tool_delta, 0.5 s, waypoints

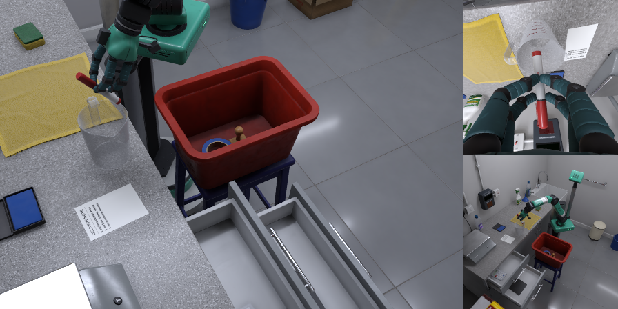R -255 760 824, -42 87 -25, 43 -5 -90, 0, tips 18 -8 146, 18 5 146, -18 14 147, -18 -15 147. Camera 1911, 4 77 64, 100 -5 0

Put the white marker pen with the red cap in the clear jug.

R471506521499491500500t500502499i500497498m500494498r500506498
